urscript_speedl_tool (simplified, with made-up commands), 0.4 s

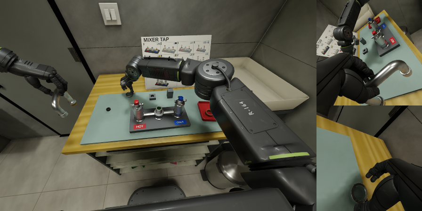R -171 395 470, 0 100 0, -75 0 66, 53, tips 13 7 105, 20 72 105, 6 72 105, -8 34 56, -18 33 50. L -351 245 280, 0 100 0, -93 0 -38, 12, tips 14 -26 104, 20 -50 106, 5 -50 105, -8 -36 47, -18 -35 43. Base. Head -6 48. Camera 445, 0 74 67, 100 0 0

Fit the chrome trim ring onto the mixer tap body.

right: speedl(in_tool([-0.003, 0.004, 0.041, 0.00, 0.00, 0.00]), a=5)
right: rq_move(88)
right: set_thumb([0.000, 0.000, 0.000])
right: set_index([0.000, 0.000, 0.000])
right: set_middle([0.000, 0.000, 0.000])
right: set_ring([0.000, 0.000, 0.000])
right: set_little([0.000, 0.000, 0.000])
left: speedl(in_tool([0.000, 0.000, 0.000, 0.00, 0.00, 0.00]), a=5)
left: rq_move(254)
left: set_thumb([-0.002, 0.002, 0.000])
left: set_index([0.000, 0.000, 0.000])
left: set_middle([0.000, 0.000, 0.000])
left: set_ring([0.000, 0.000, 0.000])
left: set_little([0.000, 0.000, 0.000])
set_base([0.000, 0.000, 0.000])
set_head([0.00, 0.00])
